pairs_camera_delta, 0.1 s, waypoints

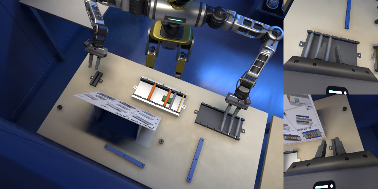R -276 -159 1130, -27 88 38, -93 -35 14, 30. L 479 119 1089, -29 87 39, -91 -37 15, 30. Base. Camera 1979, 1 -40 -92

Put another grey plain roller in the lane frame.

R: position x=+0 y=+0 z=+0 | L: position x=+1 y=+8 z=+16 rotation rx=-0.1 ry=+0.1 rz=+0.0 | base forward=+0 left=+0 turn_left=+0.0
